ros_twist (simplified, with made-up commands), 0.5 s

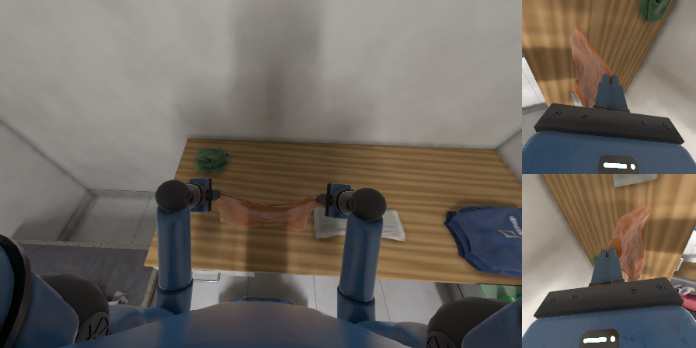R 449 -181 1145, 51 19 -84, -86 6 -51, 3. L 449 175 1145, 51 -19 -84, 86 5 51, 4. Base. Head 3 54. Camera 103 4 1758, 58 3 -81, 5 -100 0

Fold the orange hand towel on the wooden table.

right_twist: {linear: {x: -0.008, y: 0.001, z: -0.002}, angular: {x: -0.01, y: 0.01, z: 0.01}}
right_gripper: {position: 0.002}
left_twist: {linear: {x: -0.008, y: 0.002, z: -0.002}, angular: {x: 0.00, y: 0.01, z: 0.00}}
left_gripper: {position: 0.006}
cmd_vel: {linear: {x: 0.000, y: 0.000}, angular: {z: 0.000}}
head: {pan: 0.00, tilt: 0.00}
